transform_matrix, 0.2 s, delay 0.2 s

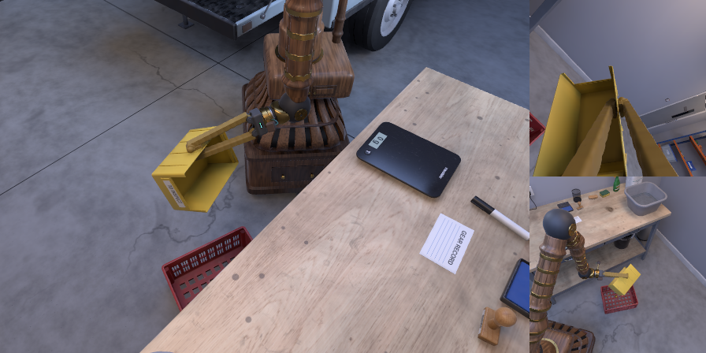R 680 -401 823, 29 -93 -22, -27 -30 91, 2. Camera 1402 -257 1587, -62 5 -78, 7 100 1
matrix: 0.917 -0.274 0.291 0.680 0.206 -0.300 -0.931 -0.401 0.343 0.914 -0.219 0.823; gripper: 0.002

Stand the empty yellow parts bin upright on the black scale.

matrix: 0.879 -0.377 0.292 0.643 0.110 -0.436 -0.893 -0.403 0.464 0.817 -0.342 0.892; gripper: 0.000
